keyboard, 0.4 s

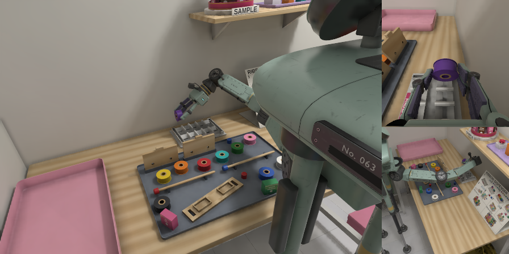R -85 556 1072, -75 58 -31, -38 0 92, 54. Base. Camera 668, -4 51 86, 100 7 0

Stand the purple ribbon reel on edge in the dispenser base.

> a1 f18 s1 x10
